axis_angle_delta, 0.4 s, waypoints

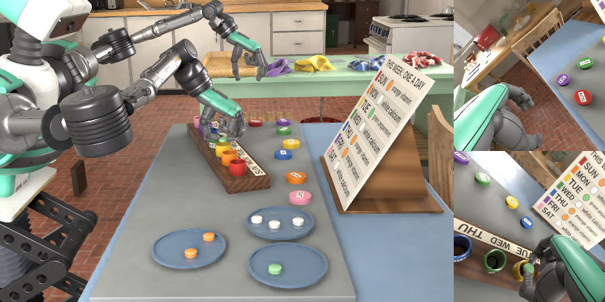R 531 -10 67, -9 -1 -100, 99 9 -9, 6, tips 18 32 106, 18 61 108, 7 44 64, -10 42 58, -21 41 52. L 591 423 134, -1 0 -100, -100 9 1, 47, tips 15 -16 125, 24 -78 125, 6 -78 126, -10 -40 66, -22 -39 60. Base. Camera 592 -1100 434, -5 94 -33, 100 4 -3

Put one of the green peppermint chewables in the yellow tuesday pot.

right position: -0.1 -0.1 -0.2; gripper: 0.6; thumb: 0.0 -0.1 0.0; middle: 0.0 0.0 0.0; ring: 0.0 0.0 0.0; little: 0.0 0.0 0.1
left position: 0.0 0.0 0.0; gripper: 4.7; thumb: 0.0 0.0 0.0; index: 0.0 -0.1 0.0; middle: 0.0 0.0 0.0; ring: 0.0 -0.1 -0.1; little: 0.0 0.0 0.0
base: 0.0 0.0 0.0
